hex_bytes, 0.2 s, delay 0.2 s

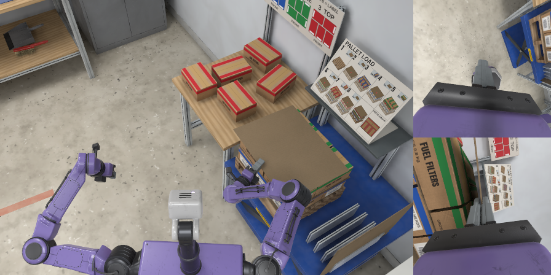R 225 1473 952, 63 0 77, 0 -100 0, 7. L -411 1351 819, 21 92 32, 98 -18 -12, 0. Base. Camera 1705, -1 80 60, 100 2 0

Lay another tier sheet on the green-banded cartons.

80574A802800800800FFF800800800800800800FEA800800800
